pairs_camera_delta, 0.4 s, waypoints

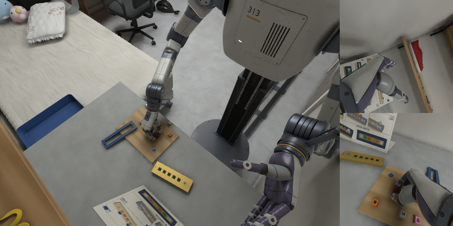R -64 113 922, 32 71 62, -68 63 -37, 4, tips 16 33 123, 16 60 125, 6 44 67, -10 42 60, -21 41 54. L 139 155 352, -98 9 -19, -14 -95 29, 96, tips 15 12 123, 21 -106 124, 4 -106 125, -13 -107 122, -28 -104 102. Base. Camera 1642, -3 -53 -85

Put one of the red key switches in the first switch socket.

R: position x=-1 y=-10 z=-15 grip=-3 thumb thumb_x=+0 thumb_y=+2 thumb_z=+0 index index_x=+0 index_y=-3 index_z=-1 middle middle_x=+0 middle_y=+0 middle_z=+0 ring ring_x=+0 ring_y=+0 ring_z=+1 little little_x=+1 little_y=+0 little_z=+0 | L: position x=+0 y=+0 z=+0 | base forward=+0 left=+0 turn_left=+0.0
